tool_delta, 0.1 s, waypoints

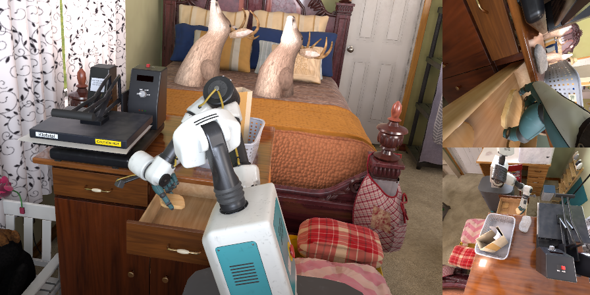R -121 737 1362, 50 86 5, -7 -1 100, 51, tips 15 4 125, 17 97 125, 6 45 63, -11 43 56, -22 42 51. Camera 829, 3 36 93, 100 -7 0

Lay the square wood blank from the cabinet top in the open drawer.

R511510576501484499485t504546491i503446491m500500500r500500500l500500500
